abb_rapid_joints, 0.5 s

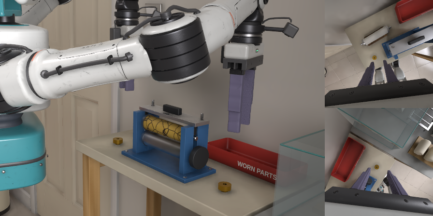R joints 110 49 -90 85 -78 106 -90, 494 -305 985, 0 0 -100, -80 -60 0, 62. L joints 133 26 -107 102 127 -86 69, 389 83 1003, 0 0 -100, 0 -100 0, 34. Torso joints 255. Base. Camera -11 -968 1201, 43 87 -23, 90 -43 3
T_ROB_R: MoveAbsJ [110.3,49.3,-90.0,84.8,-77.9,106.3,-90.0], vmax, fine, tool0;
T_ROB_R: g_MoveTo 61.9;
T_ROB_L: MoveAbsJ [132.6,25.6,-107.4,102.1,127.4,-85.8,69.0], vmax, fine, tool0;
T_ROB_L: g_MoveTo 34.2;
Set_torso [255.3];
Set_base [0.0,0.0,0.0];

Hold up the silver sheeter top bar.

T_ROB_R: MoveAbsJ [115.8,48.3,-94.0,80.2,-75.3,107.8,-72.1], vmax, fine, tool0;
T_ROB_L: MoveAbsJ [121.3,3.7,-97.6,73.9,121.5,-93.6,13.1], vmax, fine, tool0;
T_ROB_L: g_MoveTo 33.9;
